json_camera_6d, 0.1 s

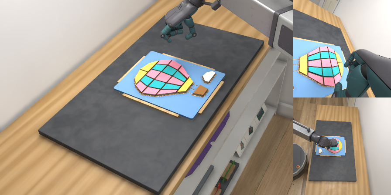R 106 -186 1205, 8 73 68, -97 23 -12, 25, tips 16 18 106, 16 79 105, 6 36 87, -9 32 78, -18 32 70. Base. Camera 830, -8 -73 -68
{"arm": {"position": [0.106, -0.186, 1.205], "rotation": [0.244, 0.644, -0.725, -0.966, 0.227, -0.124], "gripper": 0.025, "thumb": [0.016, 0.018, 0.106], "index": [0.016, 0.079, 0.105], "middle": [0.006, 0.036, 0.087], "ring": [-0.009, 0.032, 0.078], "little": [-0.018, 0.032, 0.070]}, "base": [0.000, 0.000, 0.000]}

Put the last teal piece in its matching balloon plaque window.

{"done": true}
